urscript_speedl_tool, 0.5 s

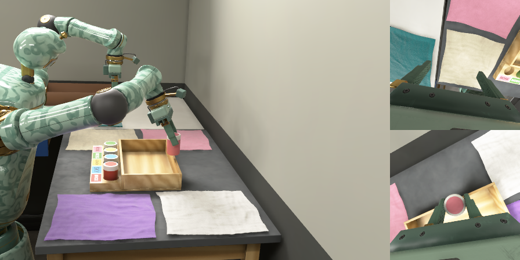R -36 462 1396, 45 89 -2, -3 0 -100, 43. L -295 415 1781, 0 100 0, 19 0 -98, 110. Base. Camera 585, 2 29 96, 100 -6 0

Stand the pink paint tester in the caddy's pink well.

speedl(in_tool([-0.152, -0.088, -0.077, 0.07, -0.01, -0.10]), a=5) # right
rq_move(169) # right
speedl(in_tool([0.000, 0.000, 0.000, 0.00, 0.00, 0.00]), a=5) # left
rq_move(0) # left
set_base([0.000, 0.000, 0.000])
